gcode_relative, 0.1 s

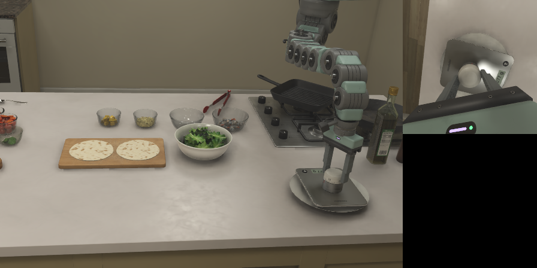R 387 612 94, 0 1 -100, 25 -97 -1, 61. Base. Camera 1275 1622 831, -35 -83 -44, -93 36 6

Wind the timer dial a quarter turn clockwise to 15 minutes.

G91 G1 X-0.1 Y0.3 Z0.5 A-0.1 B0.1 C-7.2 S44.3
